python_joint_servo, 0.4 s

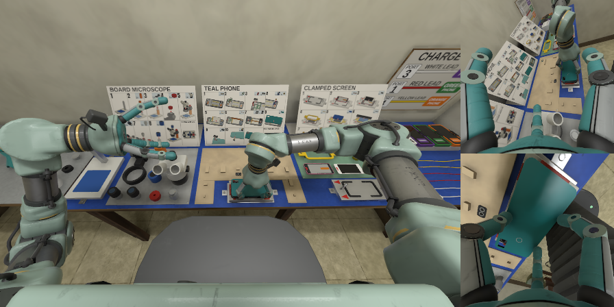R joints 81 28 -98 120 -135 101 62, 388 -84 59, 0 0 -100, -100 -1 0, 78, tips 0 -52 146, 38 22 147, -38 23 146. L joints 26 41 10 133 -106 91 -129, 404 169 331, 36 -90 -26, -92 -38 3, 142, tips 0 82 147, 71 -41 147, -71 -41 147. Torso joints 332. Base. Head 0 49. Camera 103 1 600, 66 0 -75, 0 -100 0
right.servo_j([1.406, 0.491, -1.702, 2.101, -2.356, 1.764, 1.078])
right.gripper.move(0.078)
right.move_thumb(0.000, -0.052, 0.146)
right.move_index(0.038, 0.022, 0.147)
right.move_middle(-0.038, 0.023, 0.146)
left.servo_j([0.449, 0.718, 0.180, 2.329, -1.848, 1.586, -2.247])
left.gripper.move(0.142)
left.move_thumb(0.000, 0.082, 0.147)
left.move_index(0.071, -0.041, 0.147)
left.move_middle(-0.071, -0.041, 0.147)
torso.move(0.332)
base.move(0.000, 0.000, 0.000)
head.move(-0.002, 0.850)

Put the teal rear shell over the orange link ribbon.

right.servo_j([1.406, 0.486, -1.702, 2.093, -2.353, 1.764, 1.074])
right.gripper.move(0.063)
right.move_thumb(0.000, -0.033, 0.144)
right.move_index(0.031, 0.009, 0.145)
right.move_middle(-0.031, 0.010, 0.144)
left.servo_j([0.448, 0.718, 0.180, 2.328, -1.848, 1.586, -2.248])
head.move(-0.004, 0.848)
